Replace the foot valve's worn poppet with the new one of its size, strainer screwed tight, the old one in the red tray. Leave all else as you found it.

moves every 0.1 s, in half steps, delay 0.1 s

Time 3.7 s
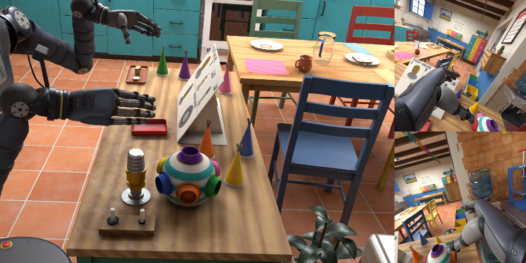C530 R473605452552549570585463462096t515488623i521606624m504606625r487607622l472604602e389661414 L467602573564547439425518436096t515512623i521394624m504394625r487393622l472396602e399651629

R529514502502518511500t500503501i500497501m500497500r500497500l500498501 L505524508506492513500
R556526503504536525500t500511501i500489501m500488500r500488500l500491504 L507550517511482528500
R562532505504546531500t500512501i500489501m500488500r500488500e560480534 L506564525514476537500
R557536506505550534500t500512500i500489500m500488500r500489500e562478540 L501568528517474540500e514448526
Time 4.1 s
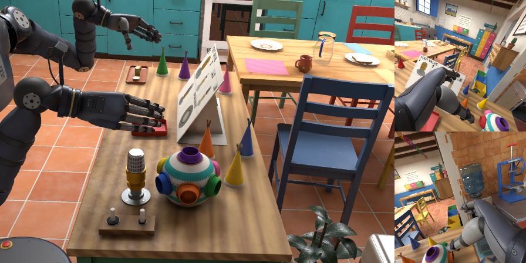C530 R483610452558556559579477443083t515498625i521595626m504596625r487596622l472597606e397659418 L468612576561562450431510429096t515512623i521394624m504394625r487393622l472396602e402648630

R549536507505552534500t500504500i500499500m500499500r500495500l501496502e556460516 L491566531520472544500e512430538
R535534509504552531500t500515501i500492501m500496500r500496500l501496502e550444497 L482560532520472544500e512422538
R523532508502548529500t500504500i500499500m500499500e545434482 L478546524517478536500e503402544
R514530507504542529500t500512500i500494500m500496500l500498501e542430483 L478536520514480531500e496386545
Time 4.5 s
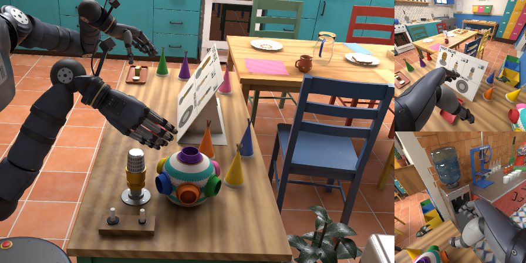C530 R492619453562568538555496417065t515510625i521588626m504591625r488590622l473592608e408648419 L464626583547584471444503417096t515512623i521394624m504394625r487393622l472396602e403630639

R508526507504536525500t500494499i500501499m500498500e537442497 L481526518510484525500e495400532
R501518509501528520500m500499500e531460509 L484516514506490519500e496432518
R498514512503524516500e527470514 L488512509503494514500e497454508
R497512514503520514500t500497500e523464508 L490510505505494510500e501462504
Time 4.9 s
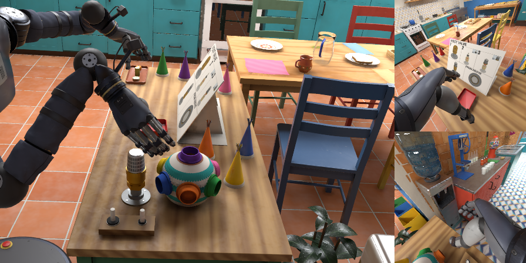C530 R492624455558577525531507405069t515505624i521589625m504589625r488590622l472592608e415638420 L460631587536592481453500412096t515512623i521394624m504394625r487393622l472396602e402613644

R498512516502520513500e520420475 L490508505505494510500e501466503
R493516519502524518500e519368458 L494504504e499476502
R485520518504532523500e518352473 L497502501501498503500
R481520523504536525500e523364506
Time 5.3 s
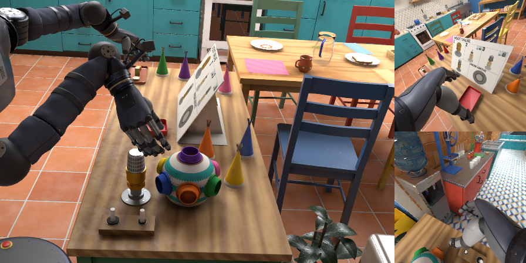C530 R490628458551585515509511401070t515504624i521589625m504589625r488590622l472591608e420614415 L459632588533593484456500410096t515512623i521394624m504394625r487393622l472396602e402608644

R476522536504540529500e527372537 Le503502497
R471526549505546534500e531386567
R466524560507550534500e532404588
R460526570507552534500e528426599
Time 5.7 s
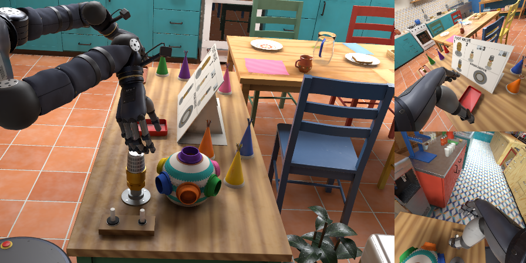C530 R483634470533594503471513405070t515504624i521589625m504589625r488590622l472591608e426589427 L459632588532593484456500410096t515512623i521394624m504394625r487393622l472396602e403608644

R458530581504552536500e524450609
R458534587505550534500e523472613 L500498500
R462542586506544530500e518496602
R469548580507538528500e514516590
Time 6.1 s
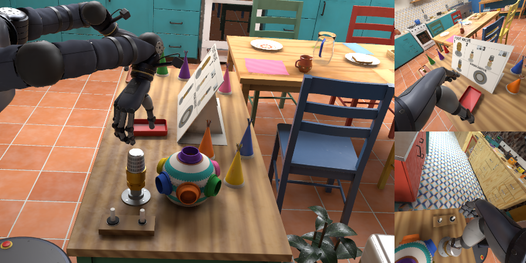C530 R475641486513599498440506421070t515504624i521589625m504589625r488590622l472591608e431582451 L459632588533593484455500410096t515512623i521394624m504394625r487393622l472396602e403609644

R476552566505528521500e513532571
R483554547503520514500e510540548
R490552528503512510500e508544526
R495544513502506505500e507540511
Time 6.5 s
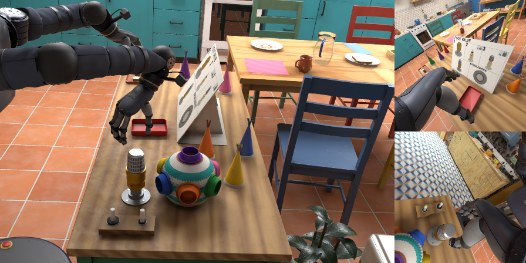C530 R471654497500600499426500433070t515504624i521589625m504589625r488590622l472591608e434590463 L459632588533593484455500410096t515512623i521394624m504394625r487393622l472396602e403609644

R498528506
hold
hold
hold
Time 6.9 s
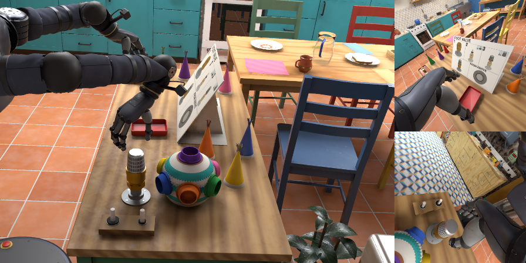C530 R470656498500600500426500433070t515504624i521589625m504589625r488590622l472591608e434593463 L459632588533593484455500410096t515512623i521394624m504394625r487393622l472396602e403608644

hold
R500522500t500503500i500496500m500497500r500497500l500496501e503520499
R502546501t500505500i500494500m500495500r500495500l500494501e504544499
R503552499m500495500r500495500e506550502
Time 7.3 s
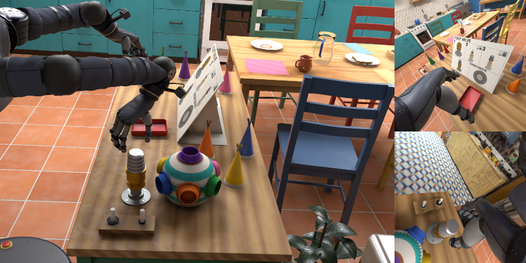C530 R471663498500600500426500433063t515507624i521585625m504586625r488586622l473586609e435598463 L459632588533593484455500410096t515512623i521394624m504394625r487393622l472396602e403609644

R502546501t500502500i500498500m500499500e502544501
R500538500t500509500i500495500m500498500
R498530499t500502500i500498500m500499500
R500516500t500507500i500496500m500496500
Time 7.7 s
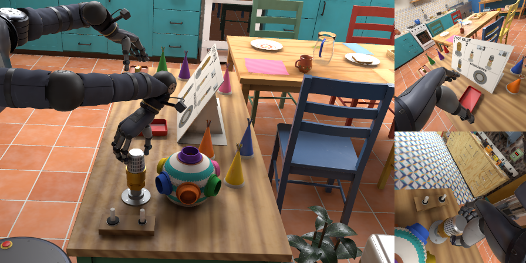C530 R471670498500600500426500433054t515513625i521581625m504584625r488584622l472585609e435605463 L459632588533593484455500410096t515512623i521394624m504394625r487393622l472396602e403609644

Rt500497500i500502500m500499500
hold
Ri500503500m500501500
Rt500504500i500495500m500495500r500496500l500497500
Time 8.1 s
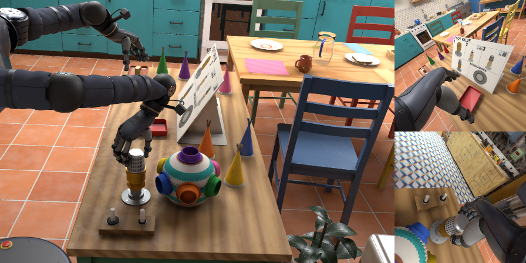C530 R471670498500600500426500433057t515511625i521583625m504583625r488584622l472585609e435606464 L459632588533593484455500410096t515512623i521394624m504394625r487393622l472396602e403609644

Rt500512500i500488500m500488500r500488500l500489500
Ri500488500m500488500r500488500l500489500
R500498500500498500500t500510500i500499500m500495500r500490500l500490500
Rt501506499i500497499m500499499l500496500
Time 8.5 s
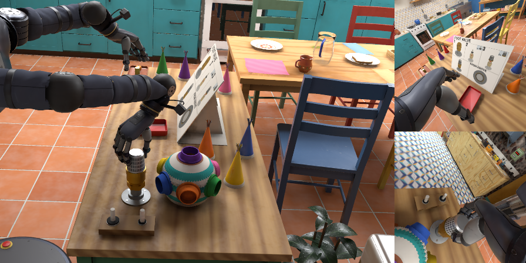C530 R471670498500600500426500432043t515517625i521576626m504575626r488571622l472572610e435605464 L459632588533593484455500410096t515512623i521394624m504394625r487393622l472396602e403609644

R500500500500496500500t501518496i500490498m500496498r500498500
R498500499500492500500t502528492i499483497m500492497
R498498499500484500500t502530491i499482496m500491497
R499498497500474500500t502531490i499480495m501489497r500498500l500498500
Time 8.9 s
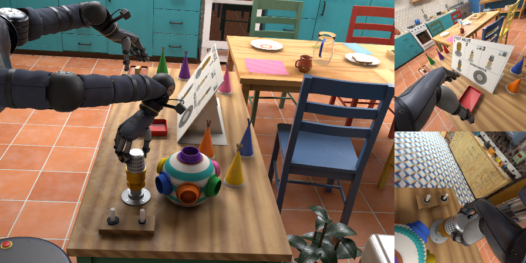C530 R471670498500600500433500426040t517520624i520576625m503574625r488570622l472572610e435605464 L459632588532593484455500410096t515512623i521394624m504394625r487393622l472396602e403609644

R499498497500456500500t500531491
R501496498500440500500e498470489
R501496496500420500500t495531491
R503496497500404500500
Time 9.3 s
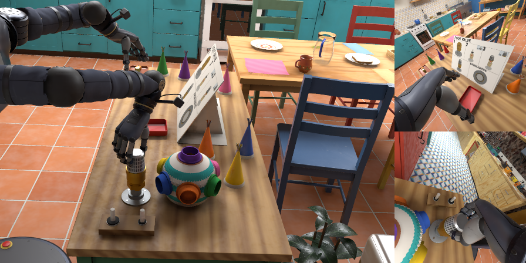C530 R471670498500600500478500403040t518519625i520576625m504573625r488568622l472570610e435600461 L459632588533593484455500410096t515512623i521394624m504394625r487393622l472396602e403608644

R503496497500400500500
R501496498500400500500
R499496497500400500500t501530491i500481496
R499496497501400498500
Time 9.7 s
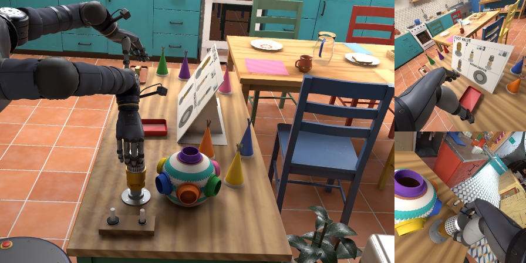C530 R471670498499600500543500410040t514519624i521575625m504574625r488568622l472570610e433592452 L459632588532593484455500411096t515512623i521394624m504394625r487393622l472396602e403608644

R499496497501400498500
R501496498500400500500
R501496498500400500500t501529491i499482496m500490497
R501496498502400501500
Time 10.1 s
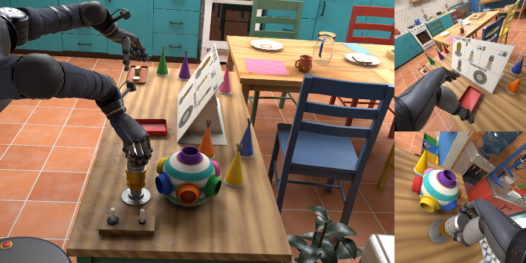C530 R471670498500600499597500475040t514519624i521575625m504574625r488568622l472570610e429586436 L459632588532593484455500411096t515512623i521394624m504394625r487393622l472396602e403608644

R501496498502400501500t502528492i499483496
R501496498502402501500
R501496498502410501500
R498496499502416501500e477476470
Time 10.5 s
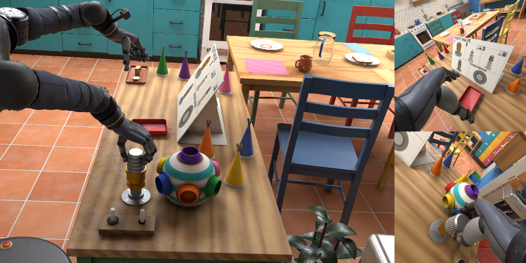C530 R471670498499600499593501537041t515519624i521576625m504574625r488568622l472570610e422585422 L459632588532593484455500411096t515512623i521394624m504394625r487393622l472396602e403608644

R500496500503438499500
R502494501503472499500t501529492i500481496
hold
hold
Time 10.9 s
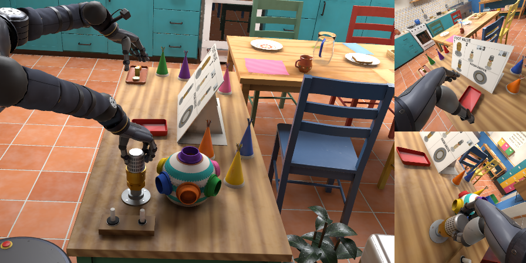C530 R471670498500600500578500562041t514519624i522575625m504574625r488568622l472570610e420582420 L459632588532593484455500410096t515512623i521394624m504394625r487393622l472396602e403609644

R498500499500500500500
hold
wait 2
R500496500t502525494i499484497m501491498
R502496501500502500500t501511498i499493499m500496499e499508496
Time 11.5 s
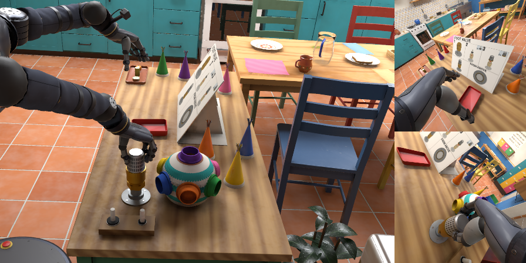C530 R471670498500600500578500562040t514519624i522575625m504574625r488568622l472570610e420582420 L459632588532593484455500410096t515512623i521394624m504394625r487393622l472396602e403609644

Rt500499500i500501500m500501500l500501500e499514491
R500496500500504500500t500499500i500502500m500502500r500502500l500502500e499516491
R501498498500514500500t500498500i500503500m500503500r500504500l500504500
R500500500499528502500t500497500i500504500m500504500r500505500l500505500
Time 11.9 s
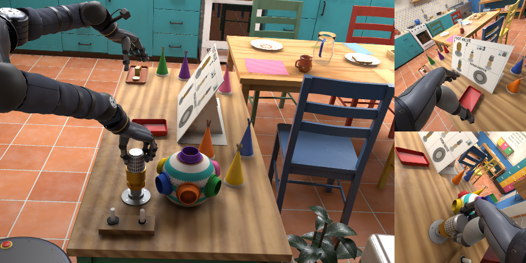C530 R471670498500600500582500558046t513516624i522577626m504576626r488570622l472572610e420585418 L459632588533593484455500410096t515512623i521394624m504394625r487393622l472396602e403609644

R499500502499558502500t501495500i500505500m500504500r500511500l500510500e513540505
R497500501500588500500t501497500i500501500m500502500
R501502498500604500500t501499500
R499502502498608499500t501501500
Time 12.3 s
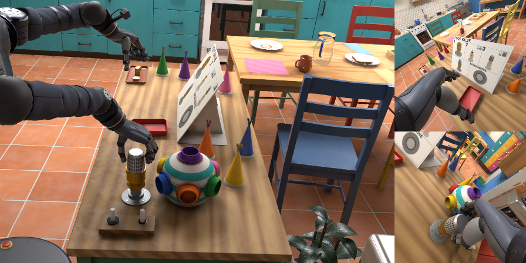C530 R471670498499600501600501502053t514512624i522580626m504580626r488580622l472582610e425592424 L459632588533593484455500410096t515512623i521394624m504394625r487393622l472396602e403608644

R499502502498608499500i499499500
R499500502498608499500
R498502499497610501500e527512595
R498502499497610501500
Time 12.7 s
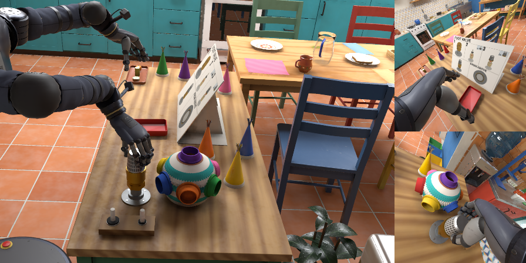C530 R471670498500600501577500436051t515513624i521580626m504580626r488580622l472582610e432596442 L459632588532593484455500410096t515512623i521394624m504394625r487393622l472396602e403609644

R500500500497610501500e514518579
R497502501499608502500e509506576
R497500501500608500500e505502568
R500498500498608499500
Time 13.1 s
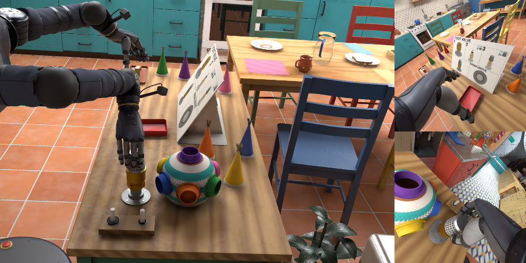C530 R471670498500600500504500400051t515513624i521579626m504580626r488580622l472582610e435598458 L459632588533593484455500410096t515512623i521394624m504394625r487393622l472396602e403608644

R500500500500608500500e503546533
R500502500500608500500
R501502498500608500500
R501502498500608500500
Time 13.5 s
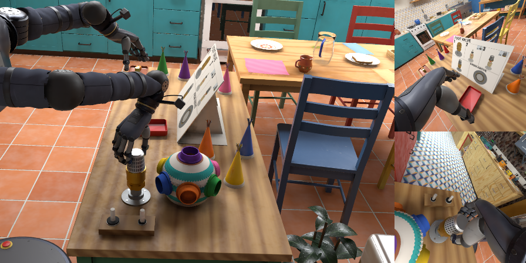C530 R471670498500600500422500438051t515513624i521579626m504580626r488580622l472582610e435607464 L459632588532593484455500410096t515512623i521394624m504394625r487393622l472396602e403608644

R499500497500608500500e501512475
R499500497500608500500
R501498498501608498500
R501500498501608498500
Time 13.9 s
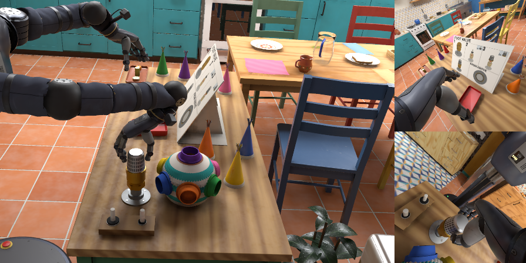C530 R471670498500600500400500506051t515513624i521579626m504580626r488580622l472582610e434610454 L459632588533593484455500410096t515512623i521394624m504394625r487393622l472396602e403609644

R501500498500608500500
R499500497500602500500e473516392
R498498499503566499500
R500498500503524499500
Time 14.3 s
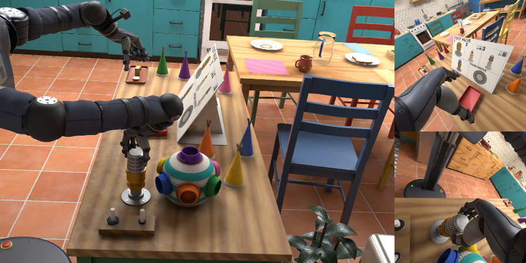C530 R471670498499600499432500573051t515513624i521579626m504580626r488580622l472582610e430612434 L459632588532593484455500411096t515512623i521394624m504394625r487393622l472396602e403608644

R499500502501504498500
hold
hold
hold
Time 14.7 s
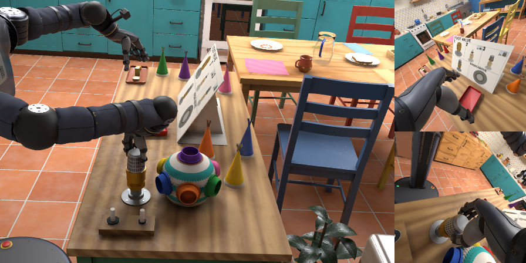C530 R471670498500600500436500577051t515513624i521579626m504580626r488580622l472582610e430612433 L459632588532593484455500410096t515512623i521394624m504394625r487393622l472396602e403608644

hold
hold
R500500500
R501500498
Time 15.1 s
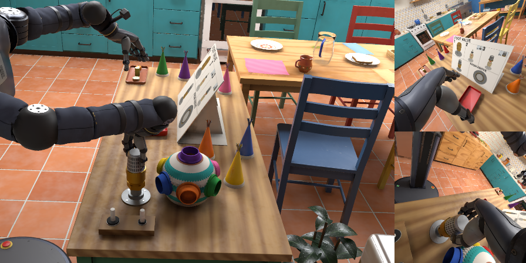C530 R471670498500600500436500577051t515513624i521579626m504580626r488580622l472582610e430612433 L459632588532593484455500410096t515512623i521394624m504394625r487393622l472396602e403608644

hold
hold
hold
Rt500505500i500495500m500494500r500495500l500497500
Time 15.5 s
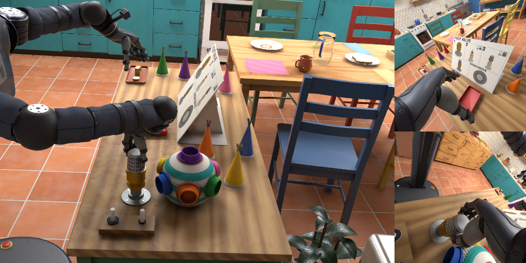C530 R471670498500600500436500576051t515513624i521579626m504580626r488580622l472582610e429612433 L459632588533593484455500410096t515512623i521394624m504394625r487393622l472396602e403608644

R500500500500496500500
R500498500500488500500t500505500i500495500m500494500r500495500l500497500
R500498500500476500500t500500499i500499500m500499500r500494500l500496500
R500500500500442500500t500511498i500493499m500496499l500494500
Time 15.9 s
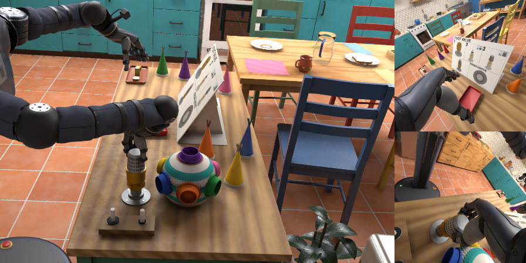C530 R471670498500600500428500570044t515517624i521577626m504576626r488574622l472578610e430612436 L459632588533593484455500410096t515512623i521394624m504394625r487393622l472396602e403608644

R501500498500410500500t501523495i500487498m500493498
R500498500500394500500t502531492i500482496m501490497
R499498502498390499500t503529492
R497498501498390499500i500482496m501489497r500498500l500497500e504476576
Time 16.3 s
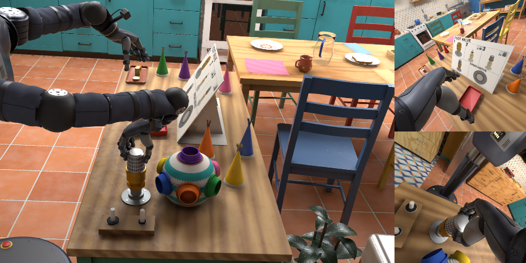C530 R471670498500600500400500492041t515520624i521576626m504575626r488571622l472573610e434610456 L459632588532593484455500410096t515512623i521394624m504394625r487393622l472396602e403608644

R498498499500390500500t502526493
R499498497500390500500t502524494i499484497m500490497
R499498497498390499500t501522495i499486497m500491498
R498498499498392499500t501520496i499487498m500492498
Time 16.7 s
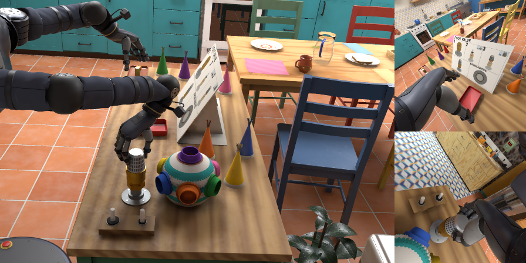C530 R471670498500600500432500427041t515519624i521576625m504575626r488569622l472570610e435605463 L459632588532593484455500410096t515512623i521394624m504394625r487393622l472396602e403609644

R499498497500392500500t501519496i500488498e500448487
R499498497500392500500t501518496m501493498
R499498497500392500500t501517497i500489498m501494498
R499498497499392502500t501517497i499490498
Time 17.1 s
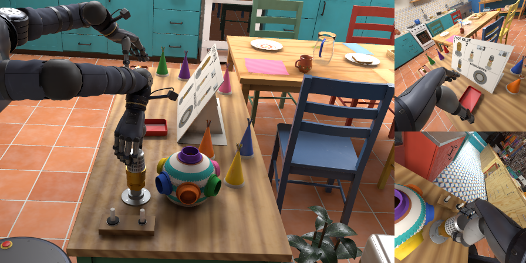C530 R471670498500600500508500400041t515518624i521576626m504574626r488569622l472570610e434594457 L459632588533593484455500410096t515512623i521394624m504394625r487393622l472396602e403609644

R501498498500392500500e490468439
R501496498500392500500
R501496498500392500500t501519496
R501496498500392500500
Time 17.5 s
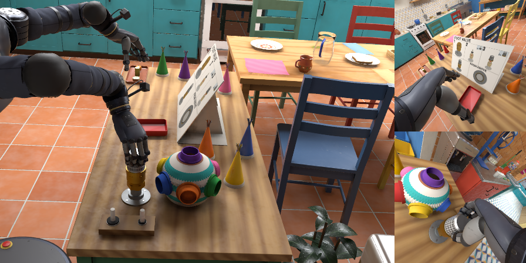C530 R471670498499600500585500447041t516518624i521576625m504574625r488569622l472570610e431587443 L459632588532593484455500411096t515512623i521394624m504394625r487393622l472396602e403609644

R501496498500390500500
R501496498503390499500t499520496i500489498
R501496498503394499500i500488498m500494498
R501496498502404501500t499520496m500493498
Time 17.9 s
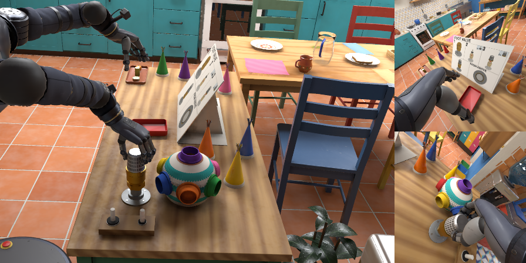C530 R471670498500600499599500517041t517519624i521576626m504575626r488569622l472570610e424585425 L459632588532593484455500411096t515512623i521394624m504394625r487393622l472396602e403609644

R500498500502414501500e476480466
R500496500503432499500
R503496499503466499500
R503496499502492501500
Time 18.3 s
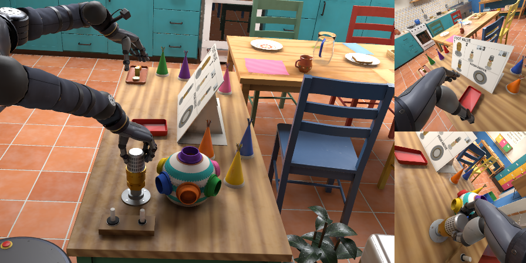C530 R471670498500600499579500562041t516520624i521577626m504575626r488569622l472570610e420581420 L459632588532593484455500410096t515512623i521394624m504394625r487393622l472396602e403608644

R503496499502500501500t500518496
hold
hold
R500500500500500500500
hold
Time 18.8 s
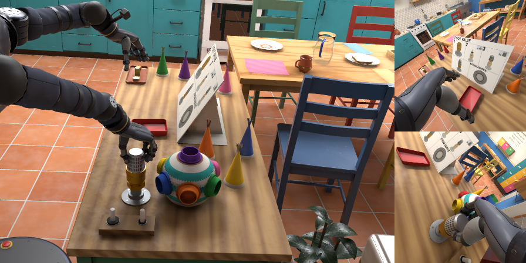C530 R471670498500600500579500562041t516519624i521577626m504575626r488569622l472570610e420581420 L459632588533593484455500410096t515512623i521394624m504394625r487393622l472396602e403608644

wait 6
R500498500500502500500t499514497i499490498m501494498
R500496500500504500500t500505499i500496499m500498499e499514491
R500496500500512500500t500499500i500501500m500501500r500501500l500501500e499526485
R501498498500526500500t500499500i500502500m500502500r500502500l500502500
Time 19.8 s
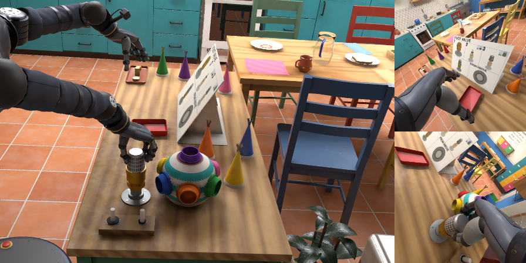C530 R471669498500600500583501556044t515517624i521577625m504576625r488569622l472571610e420584419 L459632588532593484455500410096t515512623i521394624m504394625r487393622l472396602e403608644

R500500500500558500500t501498500i500504500m500503500r500504500l500504500e511542500
R499500502500588500500t501497500i500504500m500505500r500505500l500505500
R500500500500604500500t501497500m500503500
R499500502500608500500t500497500i499500500r500507500l500507500
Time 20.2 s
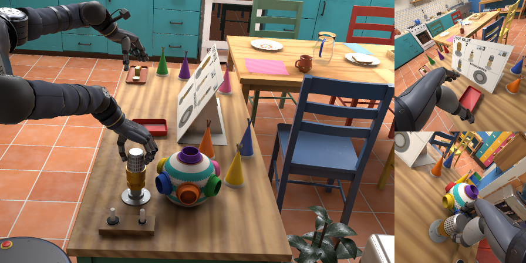C530 R471669497499600500600501503051t516515624i521581625m504580625r488574622l472576610e425591424 L459632588533593484455500410096t515512623i521394624m504394625r487393622l472396602e403608644

R499500502498610499500i500499500r500506500l500507500
R499502502498610499500t499500500
R499502502498610499500i500499500e528516593
R497502501497610501500
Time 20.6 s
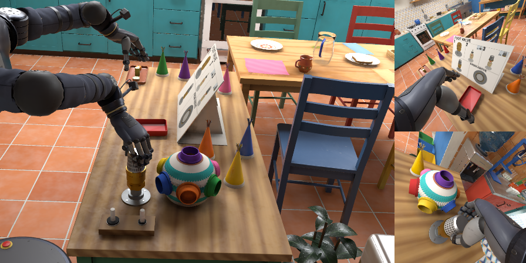C530 R471669498500600501569500428052t515513624i521580625m504580625r488580622l472582610e432595442 L459632588533593484455500410096t515512623i521394624m504394625r487393622l472396602e403608644

R497500501497608501500
R497502501499608502500e508510571
R498502499499608502500e504490572
R500498500500608500500e502500558
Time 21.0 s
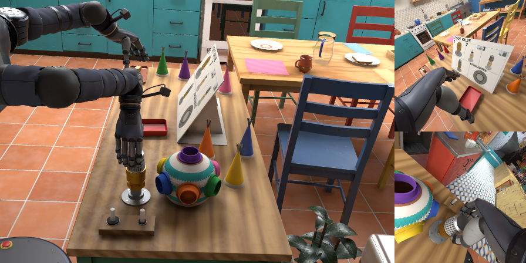C530 R471670498500600500483500401051t515514624i521580625m504580625r488580622l472582610e435597458 L459632588533593484455500410096t515512623i521394624m504394625r487393622l472396602e403608644

R499498502500608500500e502538535
R500502500500608500500
R501504496500608500500
R501502498500608500500
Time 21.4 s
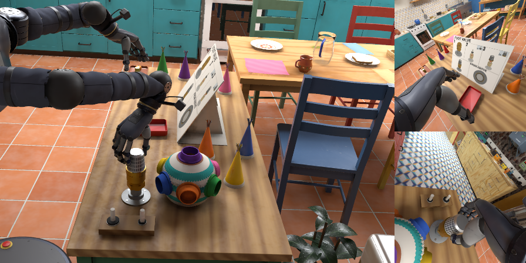C530 R471670498500600500422500438051t515514624i521580625m504580625r488580622l472582610e435605463 L459632588532593484455500410096t515512623i521394624m504394625r487393622l472396602e403608644

R499500497500608500500
R499500497500608500500
R501500498500608500500
R501500498500608500500
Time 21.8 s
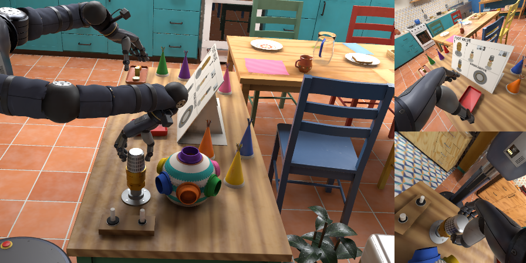C530 R471670498500600499401500516051t515514624i521580625m504580625r488580622l472582610e434610454 L459632588533593484455500410096t515512623i521394624m504394625r487393622l472396602e403608644

R499500497501608498500
R498500499503604499500e476496389
R498498499503566499500
R498498499503524499500
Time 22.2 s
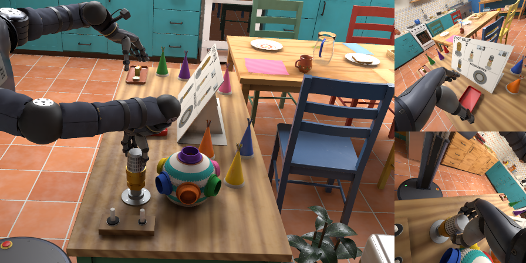C530 R471670497500600500435500576051t515514624i521580625m504580625r488580622l472582610e430610434 L459632587533593484455500411096t515512623i521394624m504394625r487393622l472396602e403609644

hold
R500500500500500500500
R500500500
Rt500504500i500497500m500496500r500497500l500498500
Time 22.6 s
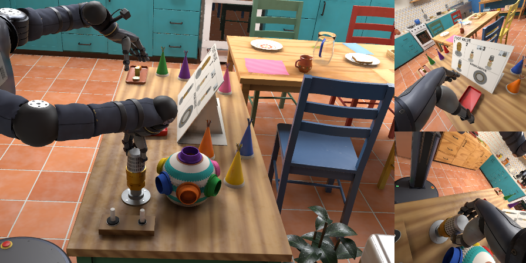C530 R471670498500600500436500577051t515514624i521580625m504580625r488580622l472582610e430610433 L459632588532593484455500410096t515512623i521394624m504394625r487393622l472396602e403609644

R498500499500498500500t500505500i500495500m500495500r500495500l500492500
R500500500500496500500t500505500i500495500m500495500r500495500l500497500
R500500500500490500500t500501500i500499500m500495500r500495500l501497499
R500500500500480500500t500509499i500495499m500498499r500496500l501496499
